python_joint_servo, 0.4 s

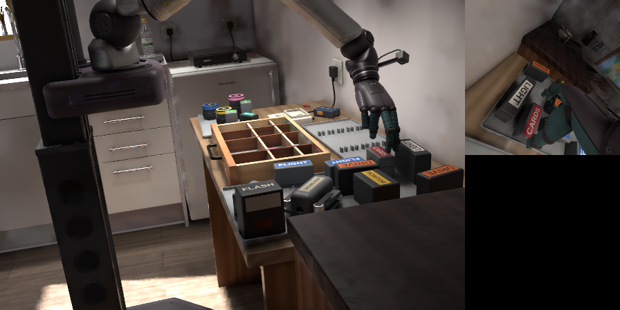R joints 30 70 32 72 101 -69 -52, 611 -222 852, -1 0 -100, -11 -99 0, 91, tips 15 -6 124, 24 100 125, 6 100 125, -9 40 66, -21 39 60. Torso joints 748. Base. Camera 68 -1181 1195, 19 93 -31, 97 -23 -10
arm.servo_j([0.516, 1.217, 0.562, 1.249, 1.768, -1.198, -0.900])
arm.gripper.move(0.091)
arm.move_thumb(0.015, -0.006, 0.124)
arm.move_index(0.024, 0.100, 0.125)
arm.move_middle(0.006, 0.100, 0.125)
arm.move_ring(-0.009, 0.040, 0.066)
arm.move_little(-0.021, 0.039, 0.060)
torso.move(0.748)
base.move(0.000, 0.000, 0.000)

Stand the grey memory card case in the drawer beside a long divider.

arm.servo_j([0.498, 1.253, 0.551, 1.237, 1.754, -1.186, -0.871])
arm.move_index(0.023, 0.099, 0.125)
arm.move_little(-0.021, 0.039, 0.059)
